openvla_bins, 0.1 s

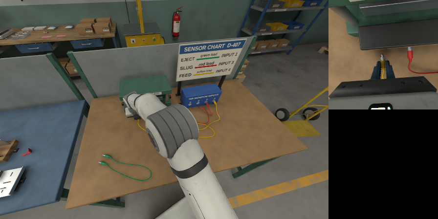R -170 54 788, -6 45 89, 98 -15 14, 12. Base. Head 61 49. Camera 679, 0 -65 -76

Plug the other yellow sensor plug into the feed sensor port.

128 127 129 128 128 128 0 128 128 128 128 128
